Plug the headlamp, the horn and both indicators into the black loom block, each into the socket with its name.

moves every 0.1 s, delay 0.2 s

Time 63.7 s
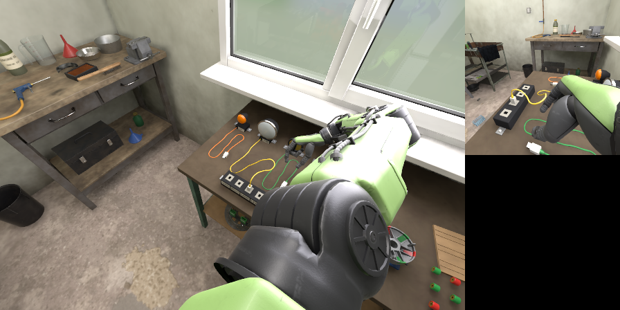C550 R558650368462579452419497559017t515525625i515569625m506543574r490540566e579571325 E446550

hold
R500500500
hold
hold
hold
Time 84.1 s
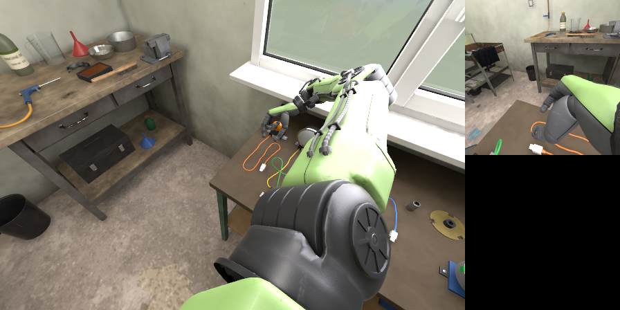C550 R535630381473579445411500545017t515524624i515570625m506543574r490540566e567557338 E446550

hold
hold
hold
hold
hold
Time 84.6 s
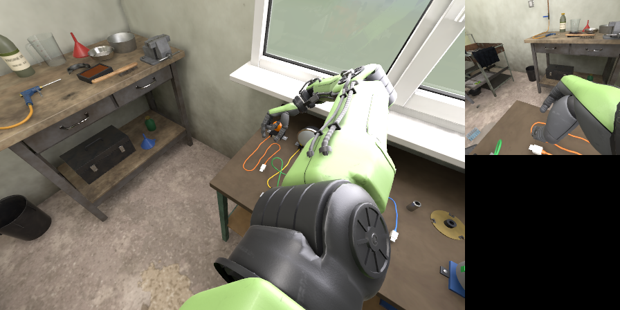C550 R534630382472579445411500545017t515524624i515570625m506543574r490540566e566557338 E446550

hold
hold
hold
R500502500
R500507500e500507500
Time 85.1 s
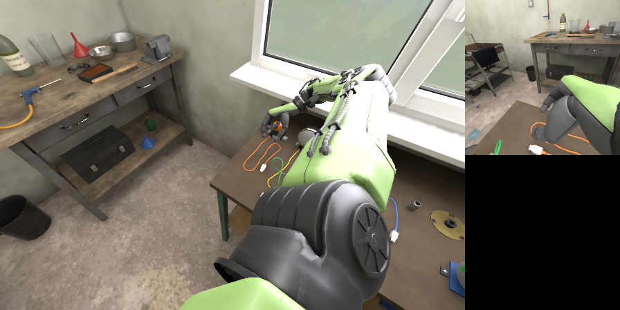C550 R534630382472579445411500545017t515524624i515570625m506543574r490540566e566557338 E446550

R500514499e500516500
R500521500e500520500
R500527501e501523499
R500526501e501523500
R500523501e500522500
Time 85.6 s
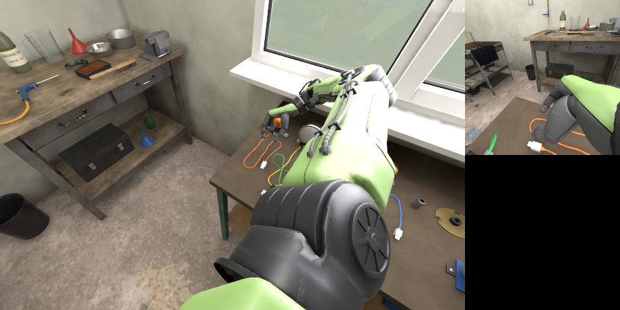C550 R534631381472579446411500545017t515524624i515570625m506543574r490540566e566558338 E446550

R500523501e500522500
R500522501e500522500
R500523501e500522500
R500522501e500522500
R500519500e499521500
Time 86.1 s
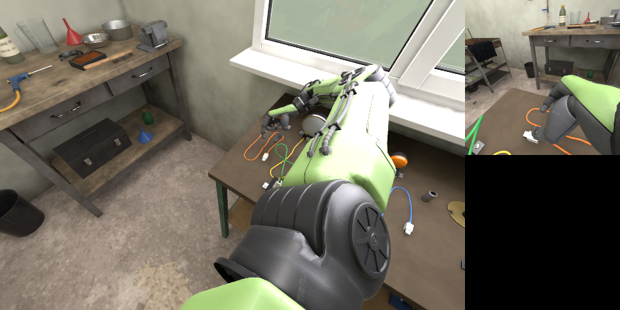C550 R534632381472579446411500546017t515524624i515570625m506543574r490540566e566558338 E446550

R500512501e499516501
hold
R499500499
hold
hold
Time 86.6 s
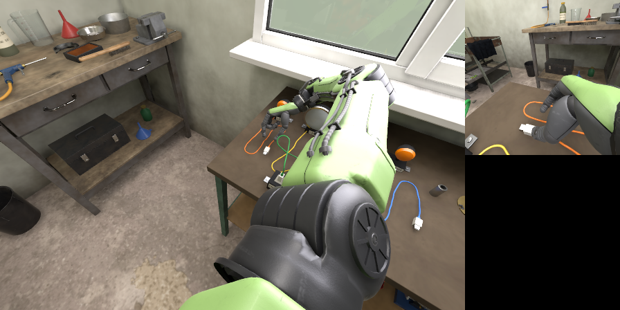C550 R534630382472579445411500545017t515524624i515570625m506543574r490540566e566557338 E446550

hold
R499503497
R498506494499500500500
R497508493
R497510493
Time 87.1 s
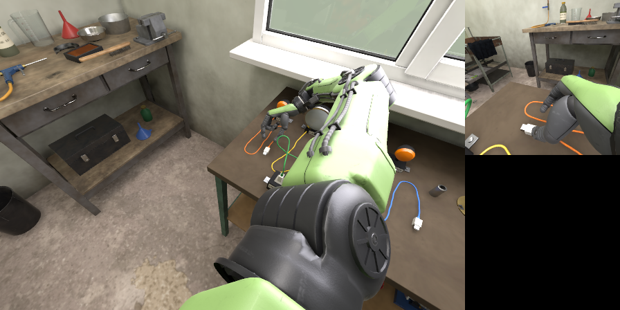C550 R534632381472578445411500545017t515524624i515570625m506543574r490540566e566558338 E446550

R497512493501500500500
R498513495502500500500
R499512496502501499500
R499511497502501499500
R499509498501501499500
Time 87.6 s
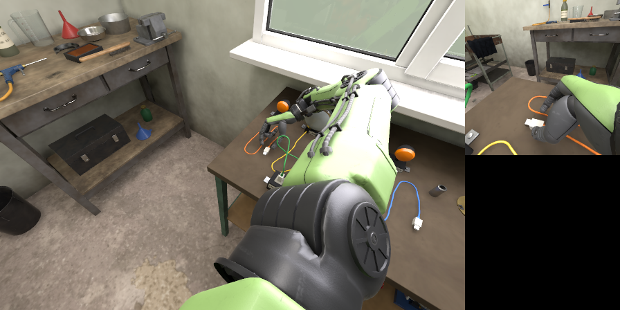C550 R533638378472580446411500546017t515524624i515570625m506543574r490540566e568559337 E446550

R500506499501501499500
R500503500
hold
hold
Rt500503500i500496500
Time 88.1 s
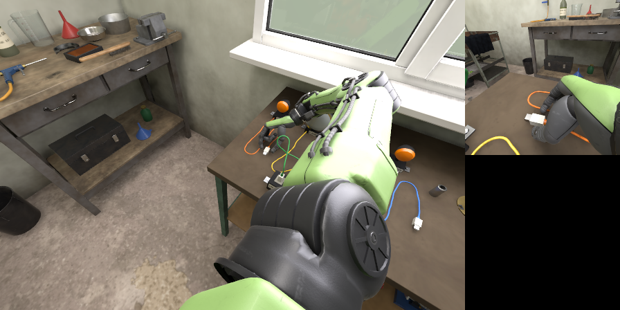C550 R533641377473581448412500547017t515524624i515570625m506543574r490540566e568560337 E446550

Rt500504500i500495500
Rt500504500i500495500
Rt500504500i500495500
Rt499503500i500495500
Rt499503500i500494500
Rt499503500i500494500
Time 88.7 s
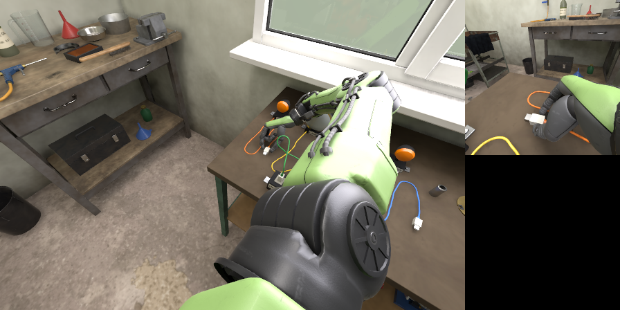C550 R533641377473581448412500547007t515530624i516562626m506543574r490540566e568560337 E446550

Rt500499500i500498499
Rt501506498i501493497m500500499r500500499
Rt501513496i502488495m500500497r500500497
Rt502519494i503485494
R500498500m500500497r500500497
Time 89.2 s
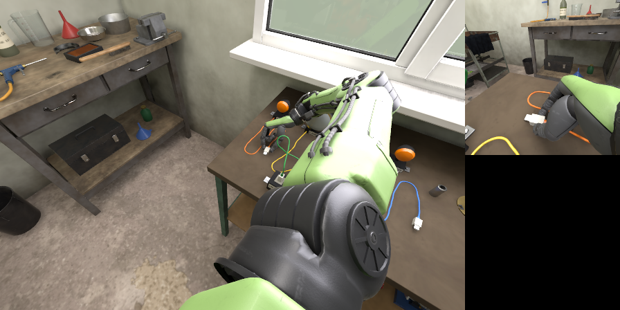C550 R533641377473581448412500547005t515531624i516558625m506544573r490540565e568560337 E446550

R500495500499499501500t502517495m500500497r500500497
R500491500498499501500t502516495m500500497r500500497
R500489500497498501500m500500497r500500497
R500488500497498502500
R499488500497498502500m500500497r500501497
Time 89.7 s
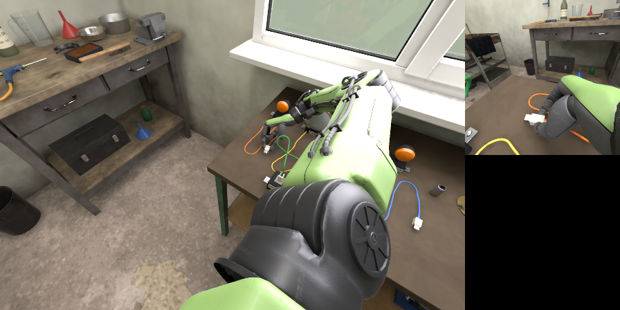C550 R533637377473579445411500545004t515532624i517558625m506544568r490540560e567559337 E446550

R500490500498498501500
R500492500498498501500m500500497
R500495500m500500497r500501499
hold
hold
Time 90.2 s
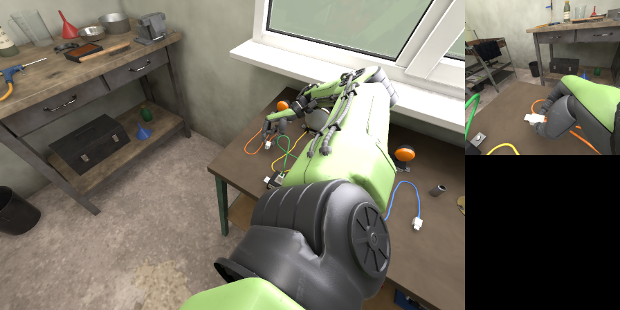C550 R533633377472576442409500543004t515532624i517558625m506544564r490542557e566558338 E446550

Rt503516495m500501499r500501499
hold
R499497500
R500491500e500492500
R500484500e500484500
R500479499e500480500
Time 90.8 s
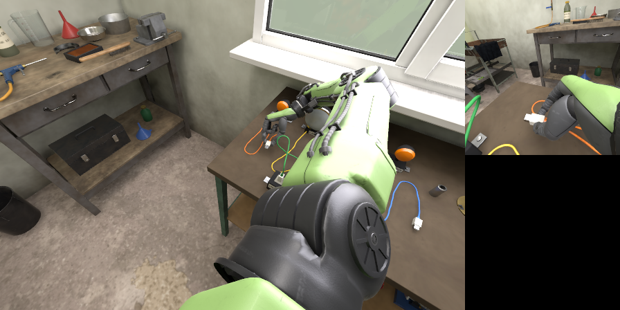C550 R533632377472576441409500542005t516532624i517558625m506545562r490543556e566557338 E446550

R500475499e500478500
R500473499e499477501
R499475499e500478500
R499476499e500478500
R500476498e500478500
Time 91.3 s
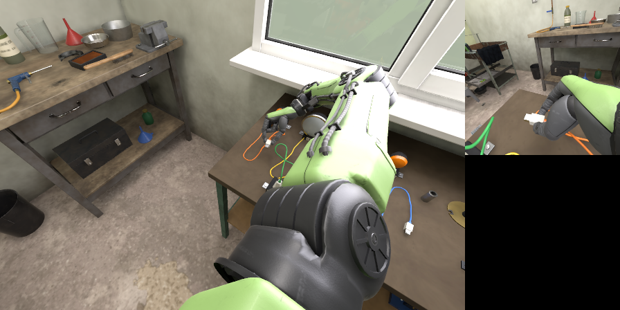C550 R533631377472576441409500542005t516532624i517558625m506545562r490543556e566557338 E446550

R500477498e500478500
R500478499e500478500
R500477499e500478500
R500476499e500478500
R500477499e500478500
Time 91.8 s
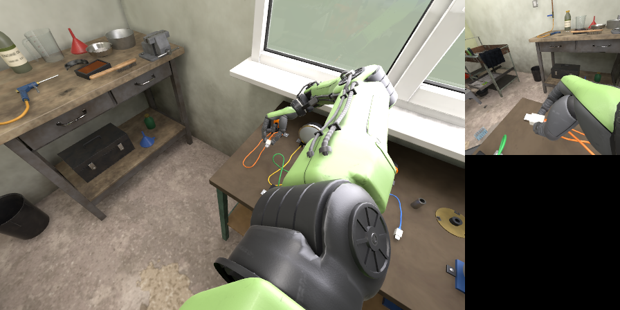C550 R533631377472576441409500542005t516532624i517558625m506545562r490543556e566557338 E446550

R499476499e500478500
R499477499e500478500
R500478499e500478500
R500483498e501479499
R500489499e501485499
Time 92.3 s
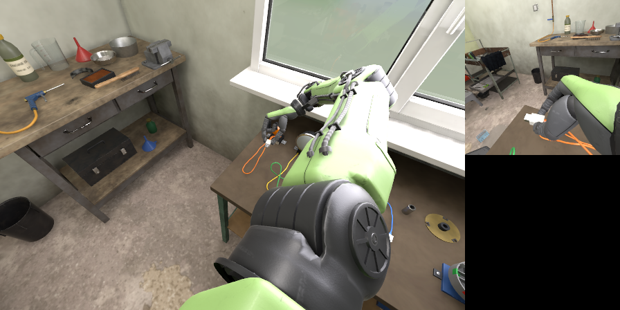C550 R533631377472576441409500542005t516532624i517558625m506545562r490543556e566557338 E446550

R500495500e501493500
hold
hold
B497500500
B489500500
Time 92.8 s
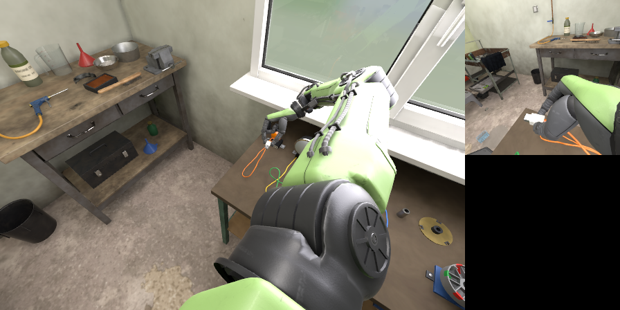C550 R533632377472576441409500542005t516532624i517558625m506545562r490543556e566558338 E446550

B476500500
Rt503517494i501486495 B463500500
B452500500
B445500501
B439500501
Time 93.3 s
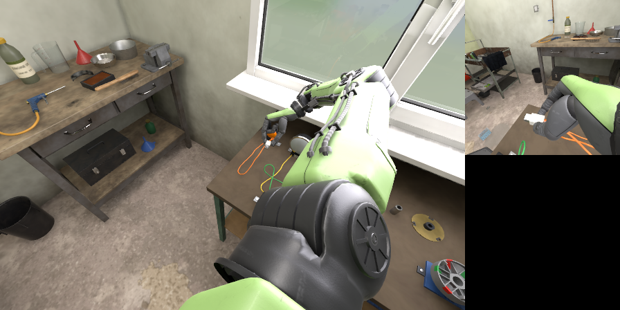C550 R533632377473576441409500542004t516532624i516559625m506545562r490543556e569558336 E446550

B438500501
B439500501
Rt501515495i503484494 B443500500
B450500500
B460500500
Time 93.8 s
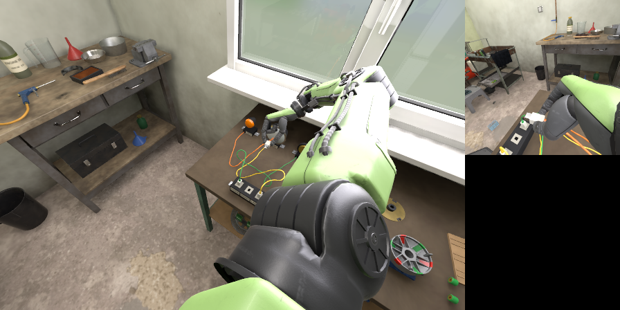C550 R533632377472576441409500542004t517533624i516559625m506545562r490543556e568558336 E446550

B471500500
B484500500
hold
hold
hold
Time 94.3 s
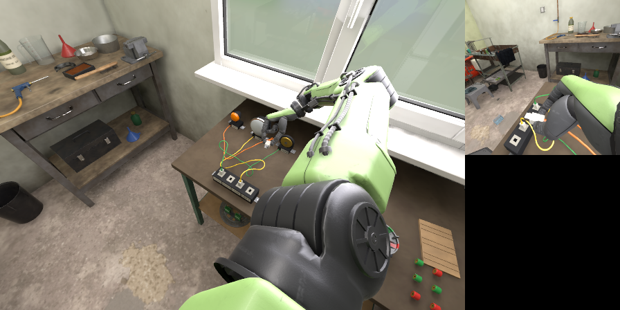C550 R532632377472576442409499542004t517533624i516559625m506545562r490543556e565558339 E445550

hold
hold
R499500498503497502500
R496502497507493504500
R494503495510489506500
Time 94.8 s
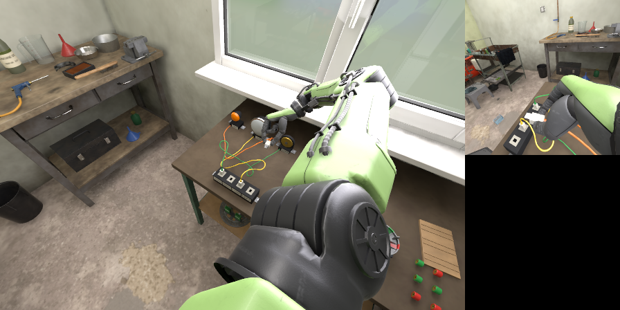C550 R532632377472576442409499542004t517533624i516559625m506545562r490543556e566558338 E446550

R494503493513486509500t500515495
R494503491516484511500
R493504490518483512500
R492504490518483513500
R491504489518483514500
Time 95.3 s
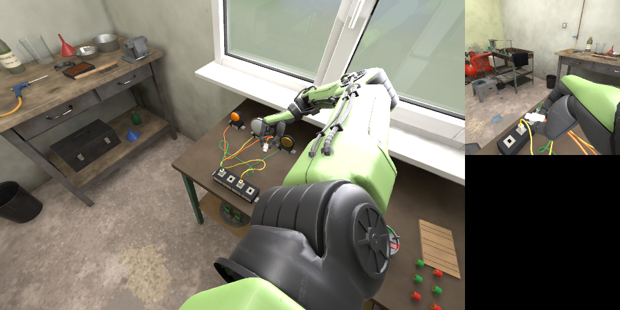C550 R530634374473585455404478516004t516533624i516559625m506545562r490543556e567559337 E446550

R492503488518483514500
R493502487518483515500
R493502486518483516500
R494502484518484516500
R495503483518485517500
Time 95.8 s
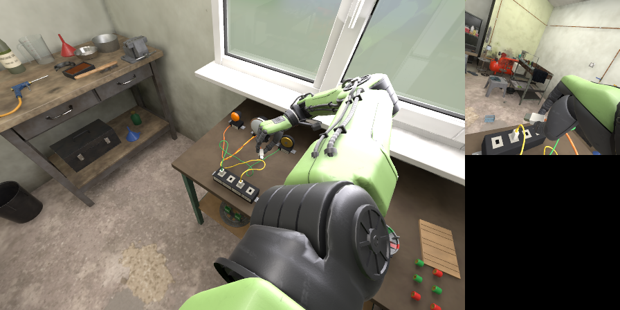C550 R525636369460588474415454475004t516533624i516559625m506545562r490543556e569562335 E446550

R496506482518486517500
R496510482519488517500
R497514482521491517500
R497522482523494515500
R498528482525497513500
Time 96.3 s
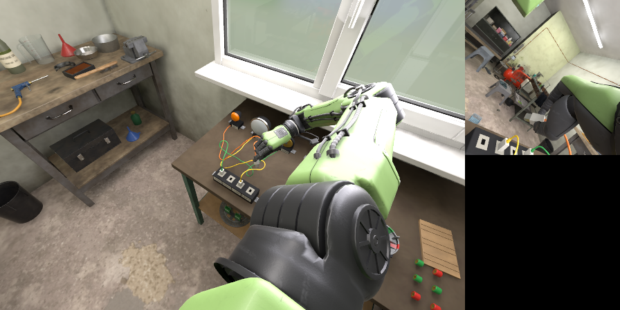C550 R521640360438578491442447438004t516533624i516559625m506545562r490543556e573566332 E446550

R499533482527500510500
R499536483527503507500
R499533486524505504500
R499528489520505501500
R499521492515504500500
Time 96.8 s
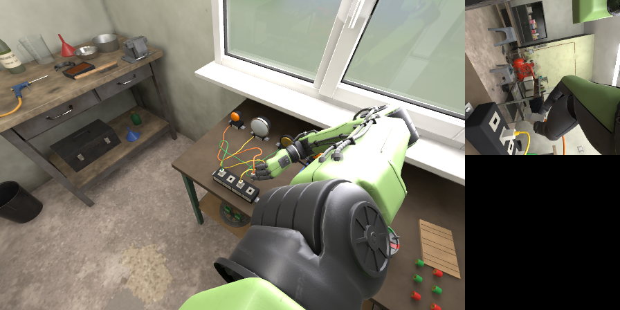C550 R520656352424561524451472417004t516533624i516559625m506545562r490543556e581574322 E446550

R499515495510503500500
R499508497505502499500
hold
R500499500500500500500
hold
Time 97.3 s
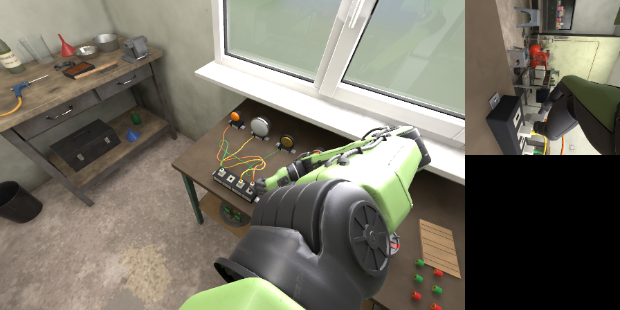C550 R520664349426554541446489416004t516533624i516559625m506545562r490543556e584578317 E446550

R500500500
hold
hold
hold
hold
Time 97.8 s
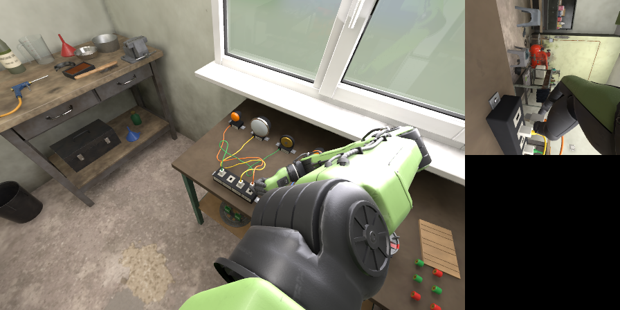C550 R520664349426554541446489416004t516533624i516559625m506545562r490543556e584578317 E446550

R498502500502500499500
R497504499504501499500
R497505499504501499500
R498504499503502499500t500514496i503483494
R499504500501502499500
R499504500501502499500
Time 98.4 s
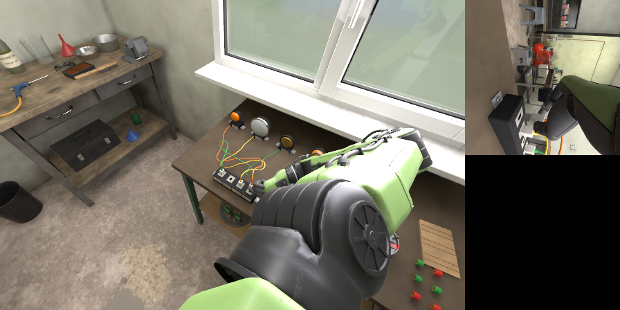C550 R519666349427553544445494417004t516533624i516559625m506545562r490543556e584579316 E446550

R499504499501502498500
R500503499t502516495i500485494
R501503500501502499500
R502504502501502499500
R502504502501502499500
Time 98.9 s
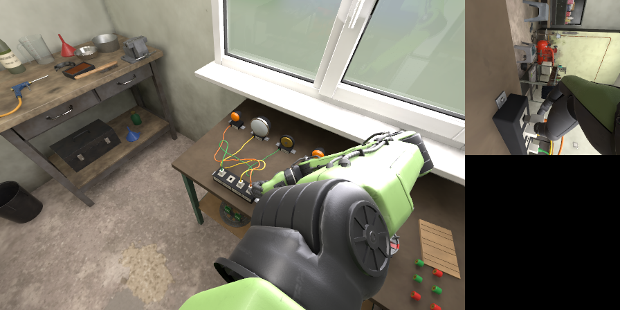C550 R519668349430554547442496419004t514532624i516558625m506545562r490543556e585580315 E446550

R502504502501502499500
R501505502501502498500
R501505502500502498500t505514495
R501504502
hold
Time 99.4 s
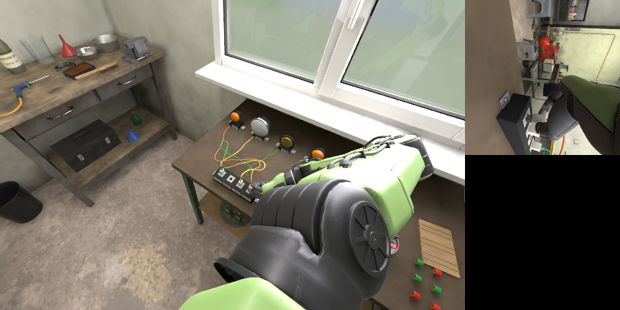C550 R519669350432554550440499420003t511534623i515560626m506545562r490543556e585581314 E446550

Rt508512497
R502503503
hold
R501501502500500500500
R501499502499499500500
R501496502498497501500t509513496i503482493
R501493501498496502500
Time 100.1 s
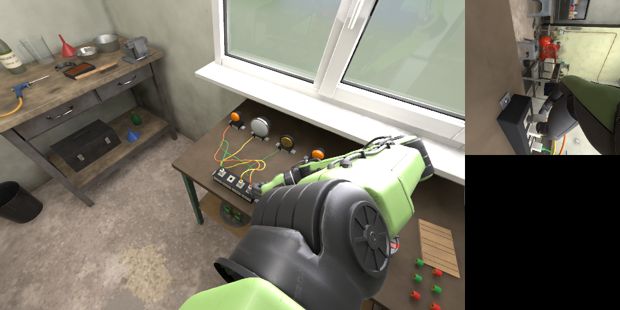C550 R519669350432554550440498420003t512534623i515560626m506545562r490543556e585580314 E446550

R500492500498496503500
R500491500499496502500t501515495i503484494
R500494500
R500497500500499501500t498515495
hold
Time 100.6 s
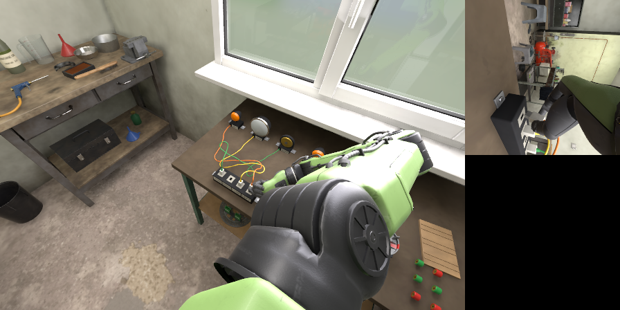C550 R519665349427553544445494417004t520533624i516559625m506545562r490543556e584578316 E446550

hold
hold
hold
R499500499504497497500
R499501499507494495500
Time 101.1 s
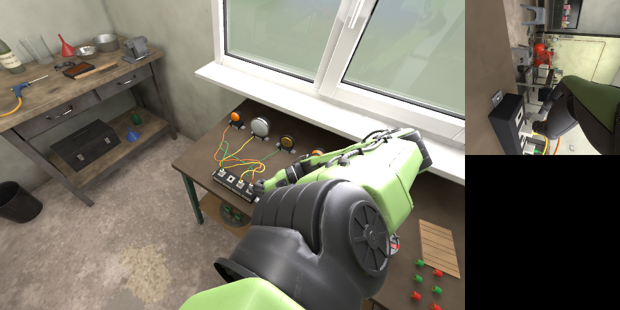C550 R519665349427552544446494416004t518533624i516559625m506545562r490543556e584578316 E446550

R499502500506496496500t498515495
R499503500503499498500
R499502500501501499500
hold
R500500500
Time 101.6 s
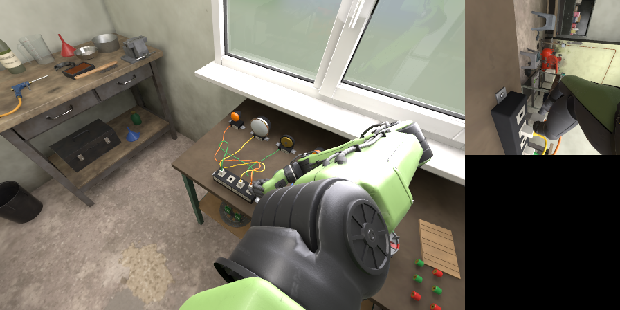C550 R518666349427553544450503414004t516533624i516559625m506545562r490543556e584576318 E446550

hold
hold
hold
R500499499494504502500
R500500499490507504500
R500501499493506503500
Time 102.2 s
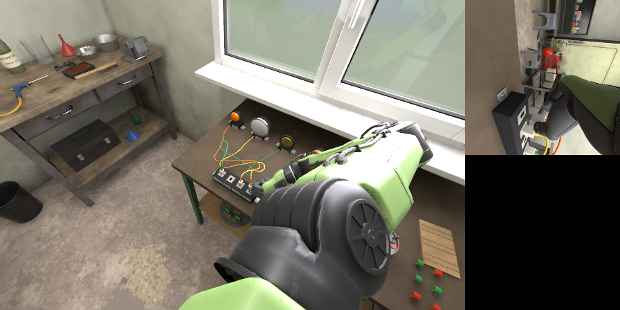C550 R518666349428553545449502414004t515533624i516559625m506545562r490543556e584577317 E446550

R500503499498503500500
R499504499501502499500
R499504499501502499500t502515495
R500503500
R501502501501501499500
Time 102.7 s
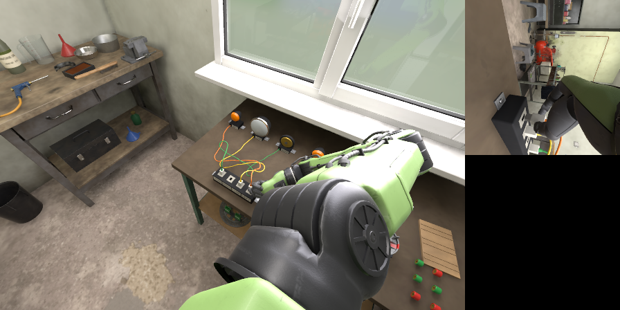C550 R518667349430555546442494419004t515533624i516559625m506545562r490543556e585579315 E446550

R501502501501501499500
R501503501500502499500
R501504502500502499500
R502505503501502499500
R502505503501502498500
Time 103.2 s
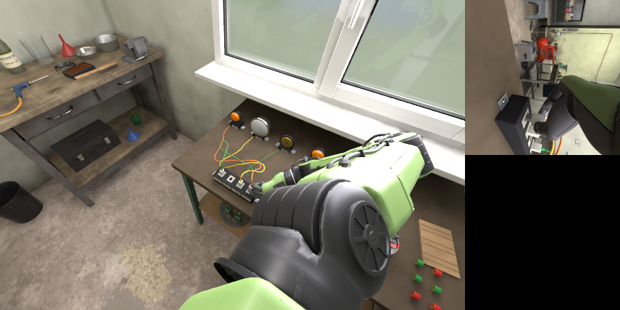C550 R519669350432555548440496420004t514533624i516559625m506545562r490543556e585580314 E446550

R501505501501502498500
R500504500
Rt505516495
R500501501
hold
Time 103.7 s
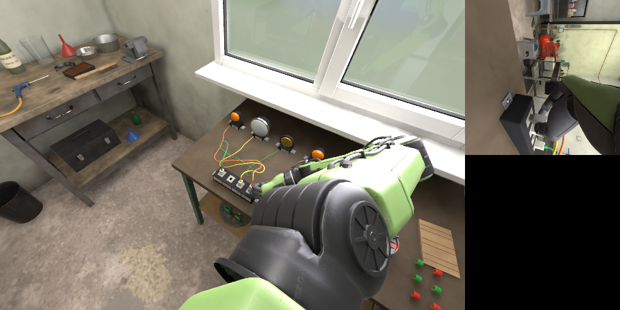C550 R519670350434555551438498422004t513532624i516559625m506545562r490543556e585581313 E446550

hold
R500501500
R500501499
R500502499
R500504500500502499500t506516495
R500505501501502499500
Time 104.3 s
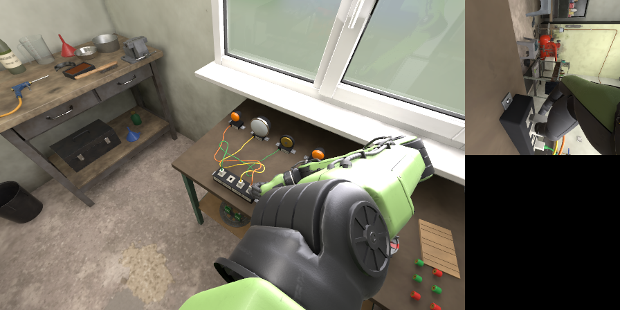C550 R519670350434555551438498422004t513532624i516559625m506545562r490543556e585581313 E446550

R500504501501502499500
hold
Rt508516495
hold
hold
